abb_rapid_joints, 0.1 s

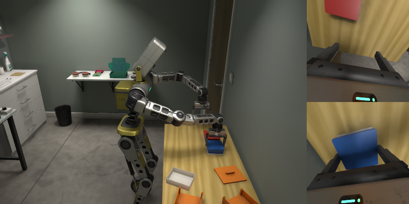R joints 68 1 -63 31 -124 84 -70, 589 -96 849, 0 0 -100, -99 -11 0, 108. L joints 87 34 -97 88 88 -81 -30, 487 154 934, 0 0 -100, -99 -11 0, 110. Torso joints 447. Base. Camera 393 -1513 1801, -15 90 -41, 99 17 -1
T_ROB_R: MoveAbsJ [67.7,1.0,-62.5,31.4,-124.1,84.2,-69.8], vmax, fine, tool0;
T_ROB_R: g_MoveTo 108.4;
T_ROB_L: MoveAbsJ [87.1,34.2,-97.1,87.9,88.0,-81.2,-30.0], vmax, fine, tool0;
T_ROB_L: g_MoveTo 110.0;
Set_torso [446.9];
Set_base [0.0,0.0,0.0];

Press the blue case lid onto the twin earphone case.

T_ROB_R: MoveAbsJ [67.3,-0.9,-62.8,26.7,-124.2,81.5,-71.5], vmax, fine, tool0;
T_ROB_R: g_MoveTo 90.0;
T_ROB_L: MoveAbsJ [87.1,33.7,-97.0,86.8,88.3,-81.3,-30.6], vmax, fine, tool0;
Set_torso [445.4];
Set_base [0.3,0.1,0.0];
